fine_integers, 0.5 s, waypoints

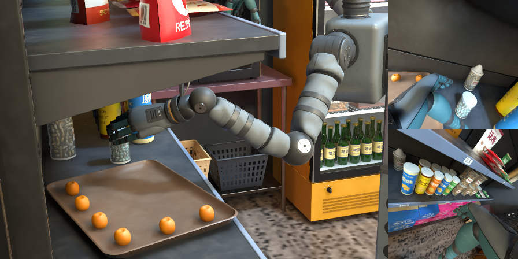R 380 46 299, 0 0 -100, 100 0 0, 96, tips 15 -12 123, 21 106 124, 4 106 125, -13 107 122, -28 104 102. L 456 507 112, 71 -43 -56, -56 -83 -8, 96, tips 15 12 123, 21 -106 124, 4 -106 125, -13 -107 122, -28 -104 102. Camera -394 1611 538, 50 -81 -30, -86 -51 -4
38020,4552,29936,-22211,-22210,39,9600,1492,-1201,12307,2112,10563,12425,393,10631,12533,-1256,10666,12163,-2816,10434,10224,45568,50681,11248,24721,-8147,13561,9600,1505,1201,12308,2109,-10568,12423,401,-10622,12530,-1251,-10690,12154,-2811,-10438,10221

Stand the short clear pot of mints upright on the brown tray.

37990,4502,29923,-22211,-22209,17,9600,1492,-1200,12307,2113,10562,12425,393,10631,12533,-1256,10666,12164,-2816,10434,10224,45710,51723,11178,24743,-7765,13846,9600,1505,1201,12308,2109,-10568,12423,401,-10621,12530,-1251,-10690,12154,-2811,-10438,10221
